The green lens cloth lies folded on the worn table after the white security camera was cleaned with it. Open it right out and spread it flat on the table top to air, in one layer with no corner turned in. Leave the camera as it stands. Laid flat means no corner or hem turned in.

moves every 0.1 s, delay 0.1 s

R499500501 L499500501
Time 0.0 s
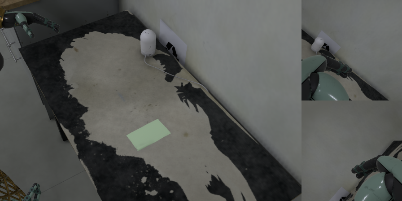C550 R419690340498485599600506503081t513490603i518589604m503590605e358666276 L426651440581520445454463419081t513510603i518411604m503411605e402640397

Lm500501500
Li498500500m500516499
Li496500500m500537488
Li496500500m501547468
Li497500500m502535463
Lm501515474
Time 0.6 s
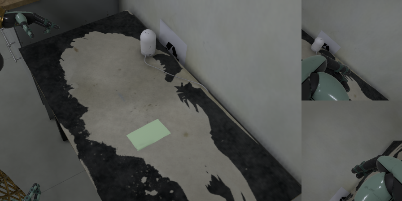C550 R419690340498485599600506503081t513490603i518589604m503590605e358666276 L426651440581520445454463419062t513510603i514411604m504460577e402640397

Lm501504489
Lm500501495
Lm500500496
L499501503
L500503505499499501500
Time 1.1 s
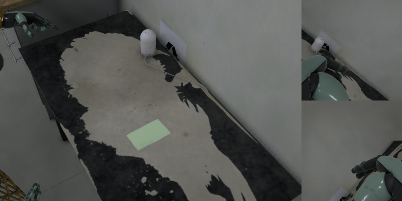C550 R419690340498485599600506503081t513490603i518589604m503590605e358666276 L426651440581520445454463419061t513511603i513411604m505463563e402640397

L502507509499497504500e502502500
L505512514499496507500e502502500
L506516518498494509500e503502502
L508521522498493511500e504502503
L510526525499492513500e505503504
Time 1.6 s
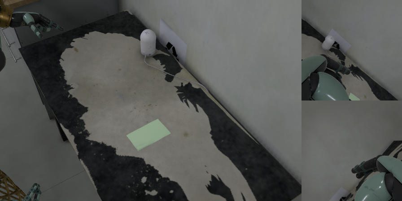C550 R419690340498485599600506503081t513490603i518589604m503590605e358666276 L430659448582530452467455417061t513511603i513411604m505463563e403640399

L511530528500491515500e505504504
L512534529501490517500e506504505
L513537529503490517500e506504505
L514539528505491517500e506504506
L517540526506492516500e506505507
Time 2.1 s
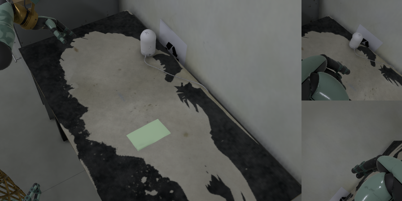C550 R419690340498485599600506503081t513490603i518589604m503590605e358666276 L437679463575556466496453412061t513511603i513411604m505463563e406640404

L520541523507493514500e506505507
L524541519509494512500e506505507
L528539513510495510500e506505506
L531536505511496506500e506505506
L533532498511496502500e505504507
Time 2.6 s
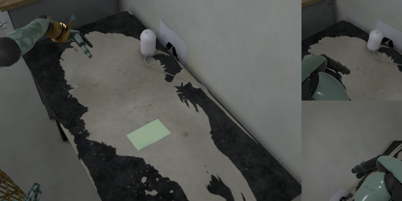C550 R419690340498485599600506503081t513490603i518589604m503590605e358666276 L452701472564575484513468406061t513511603i513411604m505463563e409642409

L533527493509495498500e505503510
L532521489508494495500e504502512
L532513484507494492500e502502513
L533504479506494488500e502501512
L530495475505493485500e502501512
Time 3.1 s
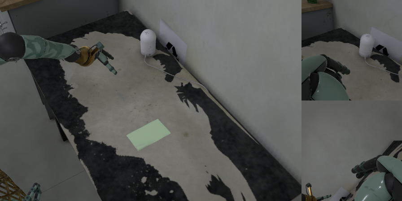C550 R419690340498485599600506503081t513490603i518589604m503590605e358666276 L472711465573569502521480404061t513511603i513411604m505463563e411643415

L527486474504492483500e501500512
L524482470502493484500e502501512
L519489463501498490500e503503510
L513497458501504498500e505506507
L509499457500507503500e504506505
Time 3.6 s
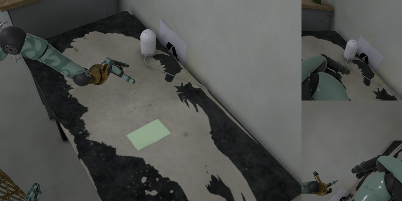C550 R419690340498485599600506503081t513490603i518589604m503590605e358666276 L484704446585552510524480405061t513511603i513411604m505463563e411643420

L506497461500507504500e504506504
L503495466499505503500e504506504
L501494472499504503500e503505503
L500493477499503503500e503505502
L499493482498502503500e503505502
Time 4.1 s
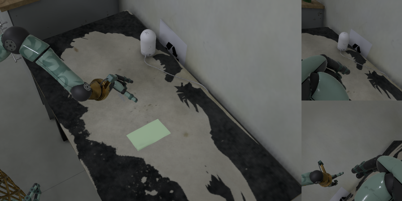C550 R419690340498485599600506503081t513490603i518589604m503590605e357666276 L487701427581558503517480403061t513511603i513411604m505463563e412644422

L498494486498502502500e503504502
L498495491499502501500e502503501
L498497495e502504500
L499498497
hold
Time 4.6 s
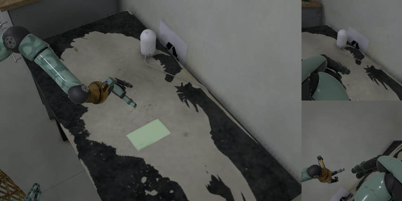C550 R419690340498485599600506503081t513490603i518589604m503590605e357666276 L487699422580560500516479403061t513511603i513411604m505463563e412644423

hold
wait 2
L497500502
hold
L497500502
hold
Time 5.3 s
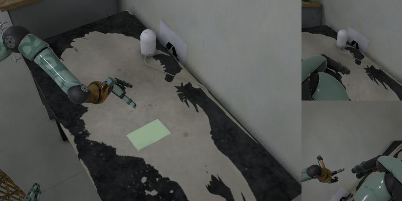C550 R419690340498485599600506503081t513490603i518589604m503590605e357666276 L486699422580560500515479403061t513511603i513411604m505463563e412644423

hold
hold
R499502501 L499503501
R498508501e503508501 L499509501e503512499
R499515501e503516501 L499516501e502520499
R499521501e504521501 L498521501e502524499
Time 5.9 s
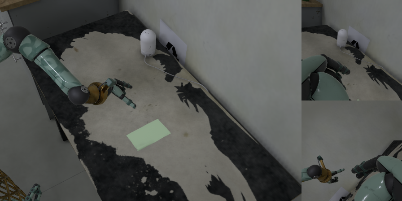C550 R419693340498485599600506503081t513490603i518589604m503590605e358670276 L486702422580560500515479403061t513511603i513411604m505463563e413648423

R499525501e506522501 L498525501e503525498
R499523501e505521501 L499524501e503524498
R499520501e504519501 L499520501e502523498
R498519501e503519501 L498519501e501523499
R498520501e503520501 L498520501e502524499
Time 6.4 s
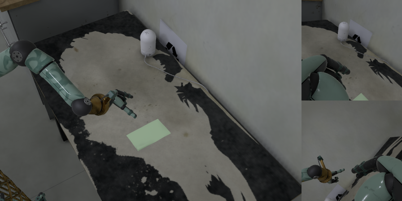C550 R419706340498485599600506503081t513490603i518589604m503590605e358682276 L486715422580560500515479403061t513511603i513411604m505463563e413660423

R499520501e503520501 L499520502e502523499
R499518501e503519501 L499519502e502522499
R499518500e503519501 L499519501e502522498
R499519500e503519501 L498519501e502522498
R499519501e503519501 L498519501e502522499
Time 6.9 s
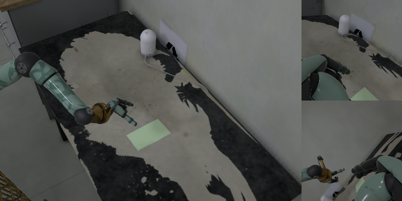C550 R419717340498485599600506503081t513490603i518589604m503590605e358693276 L486726422580560500515479403061t513511603i513411604m505463563e413671423

R499516501e502518501 L499516501e501521499
R499510501e500514501 L499511501e500518499
hold
hold
hold
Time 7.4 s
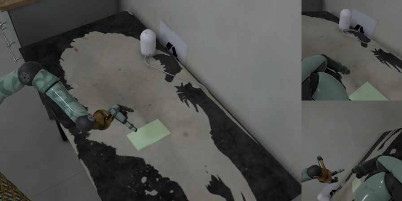C550 R419722340498485599600506503081t513490603i518589604m503590605e357698276 L486732422580560500515479403061t513511603i513411604m505463563e412677424

hold
hold
L501508500t500495501i500504501
L502517500t500494502i500506502m500500499
L504522500500500501500t500498501i500506501
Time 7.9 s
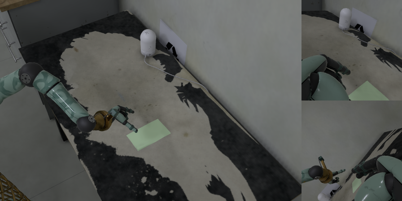C550 R419723340498485599600506503081t513490603i518589604m503590605e358698276 L487735422580560500516479403055t513507604i513415605m505463563e414679423

L505524499t500492500i500511500
L505526499t500488500i500511500
L504525500i500510500
L503521499t500491500i500510500
L503517500t500491500i500504500
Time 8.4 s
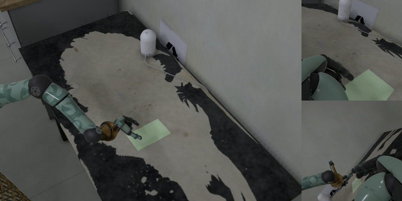C550 R419723340498485599600506503081t513490603i518589604m503590605e357698276 L490749421579561500516480403035t513494605i513430606m505463562e418689419

L501510501t500497500i500504500
Lt500498500
Lt500498500
Lt500496499i500506499
L498501501t500498500i499500500
L498506502t500499500i500499500
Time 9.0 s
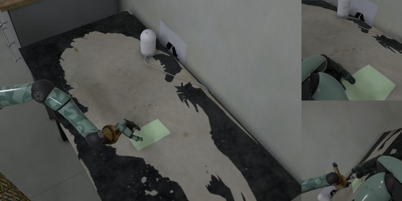C550 R419723340498485599600506503081t513490603i518589604m503590605e357698276 L491751421580561500516480403024t513487604i513437605m505463562e419691419

L498511504
L498513505i500499500
L498512505
L497509503
L498506501
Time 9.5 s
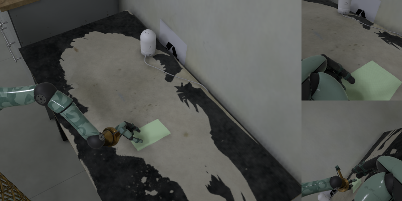C550 R419723340498485599600506503081t513490603i518589604m503590605e358698276 L490757423580561500516480403026t513487605i513435605m505463562e420695419

L498504501
L498504501
hold
hold
hold
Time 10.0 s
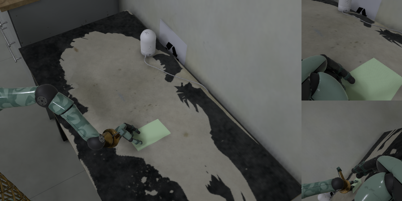C550 R419723340498485599600506503081t513490603i518589604m503590605e357698276 L491759423579561500516480403026t513487605i513435605m505463562e420696418

L499500501
hold
hold
L498500501
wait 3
L499501501
hold
hold
L498501501
hold
R499500501
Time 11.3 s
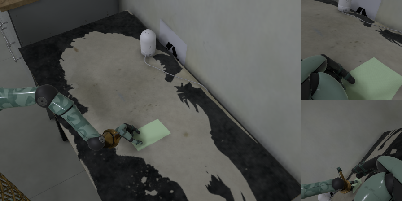C550 R419723340498485599600506503081t513490603i518589604m503590605e358698276 L490759423580561500516480403026t513487605i513435605m505463562e420696418

hold
hold
L499501501
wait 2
L494502501
L489502501499500500500i499500500
L487501502
L486501502i498498500
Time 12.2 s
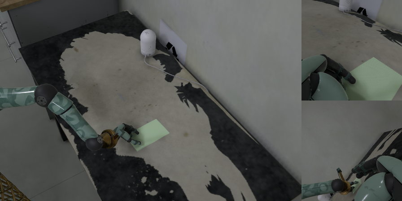C550 R419723340498485599600506503081t513490603i518589604m503590605e358698276 L488760423580560500515479403025t513487605i514436605m505463562e420694419

L486501502
L487501502
L488501502i498497500
R499500501 L489501502
L492501501i498496500
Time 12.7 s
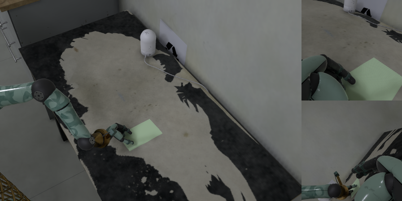C550 R419723340498485599600506503081t513490603i518589604m503590605e358698276 L481760423580560500515479403025t513487605i513436605m505463562e419690420

hold
hold
hold
L492502502
L485502502i499496500
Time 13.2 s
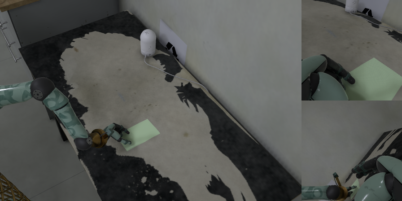C550 R419723340498485599600506503081t513490603i518589604m503590605e358698276 L479759423580560500515479403025t513487605i513435605m505463562e418689420

L481501502
L480501502
L479501502
L479502502
L479502502
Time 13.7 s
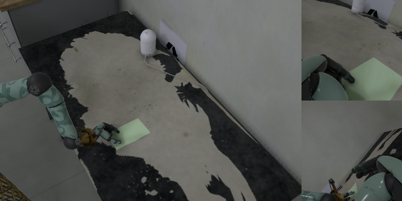C550 R419723340498485599600506503081t513490603i518589604m503590605e358698276 L469759424580560500515479403026t513487605i513434605m505463562e417685421

L479501502
L479501502
L480501502
L482501502i499499500
L485501502
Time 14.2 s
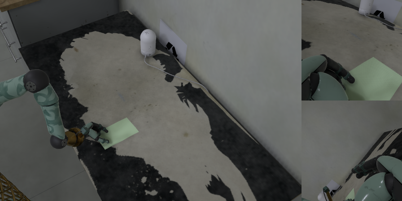C550 R419723340498485599600506503081t513490603i518589604m503590605e358698276 L458759424580560500515479403026t513487605i513433605m505463562e415682421

L490501501
Li499499499
hold
Li499500500
L499500501i499500500
L499495501
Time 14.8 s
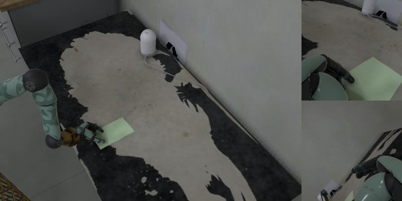C550 R419723340498485599600506503081t513490603i518589604m503590605e358698276 L456759424580561500516479403026t513487605i512434605m505463562e415681421

L500490502
L501491503501497500500i501501501
L502495504503494501500
L504498505506491502500
L506500507507488502500
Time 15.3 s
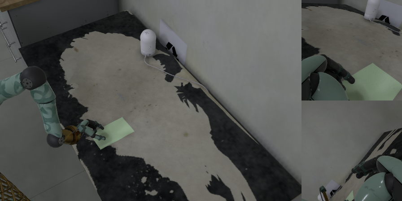C550 R419723340498485599600506503081t513490603i518589604m503590605e358698276 L457756426578562510524484404026t513487605i513434606m505463562e414680420

L507500509508487503500
L507500509508486503500
L506501508507487502500
L505501507506489502500
L503500506504492501500
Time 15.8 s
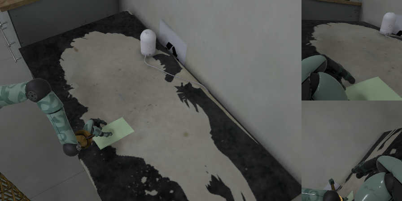C550 R419723340498485599600506503081t513490603i518589604m503590605e358698276 L461756431569563537548499412026t513487605i513435606m505463562e418688415

L502500504503495501500
hold
hold
hold
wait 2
L500500502
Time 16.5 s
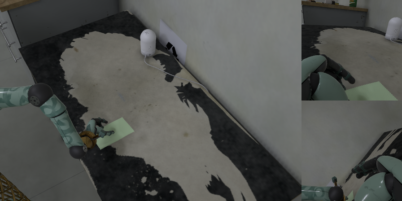C550 R419723340498485599600506503081t513490603i518589604m503590605e358698276 L462756432566562541551502414026t513487605i513435606m505463562e418690414

hold
hold
hold
L498505500
L497509499
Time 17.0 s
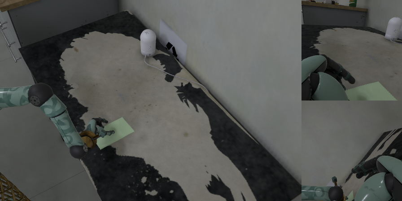C550 R419723340498485599600506503081t513490603i518589604m503590605e358698276 L462757432566562541551502414026t513487605i513435606m505463562e418691414

L498508499
L498507500
L498506500
L499504501
L499502501
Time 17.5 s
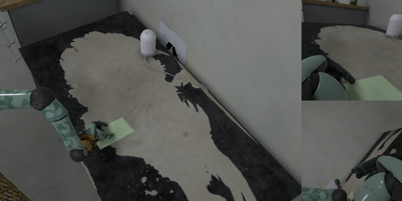C550 R419723340498485599600506503081t513490603i518589604m503590605e358698276 L462761431567562541551502414026t513487605i513435606m505463562e419693413

Lt499499500
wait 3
Li500502500
L499501501t499495499i500505499m500500499
L500501500i500505499m500500498
Lt499495499i500504499m500500497
L500500500t499496500i500503500
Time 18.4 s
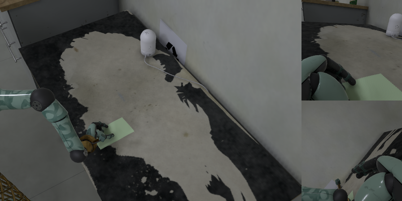C550 R419723340498485599600506503081t513490603i518589604m503590605e358698276 L462761431567562541551502414019t514483604i513439605m505463560e419694413

L500500499m500500498
Lt499497500i500502500
L500500500t499497500i500503500m500500499
L500500499
Lt499497500i500503500
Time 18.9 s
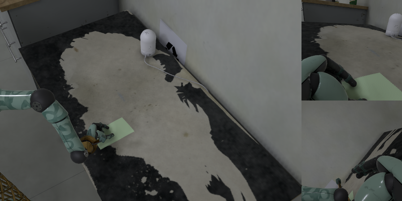C550 R419723340498485599600506503081t513490603i518589604m503590605e358698276 L462761430566562541551502414013t514479604i513443605m505463558e419694412

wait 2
Lm500500501
Lt499500500m500500502
L499499502
L499497502
L499496503499500499500t499502500i500498500m500500502
L498497504498500498500t499504500i499496500
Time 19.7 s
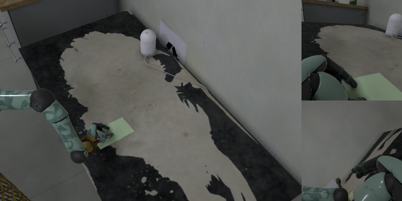C550 R419723340498485599600506503081t513490603i518589604m503590605e358698276 L462760430567562541551502414011t513478604i513444605m505464559e419693413

L497499505498500499500t500508500i500491500m500500502
L498500505t500507500m500500502
L499501503i500495500
L499502501
L499503501
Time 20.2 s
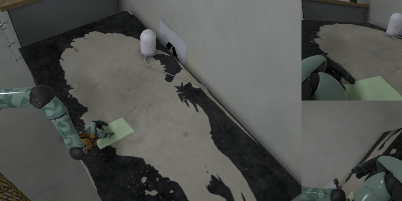C550 R419723340498485599600506503081t513490603i518589604m503590605e358698276 L462760431567562540551499414024t513486604i513435605m505464562e419692414

hold
L499502501
L499502501
hold
L499501501
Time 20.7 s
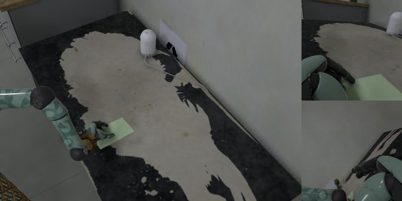C550 R419723340498485599600506503081t513490603i518589604m503590605e358698276 L462761431567562540551499414024t513486604i513435605m505464562e419693414

hold
hold
Lt499501500
L499501501
hold
Li499499501
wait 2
Lt499499500i499502499
L500502501t500498500
L500502500t500496500i500506499m500500499
L500502499m500500498
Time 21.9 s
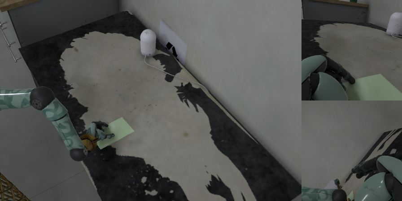C550 R419723340498485599600506503081t513490603i518589604m503590605e358698276 L462761431567562540551500414023t513485604i513436605m505464562e419693413

L501502499m500500497
L501501499t499497500i500504500
Li500504500m500500498
L500501500t499498500i500504500m500500498
Lt499497499i500504499
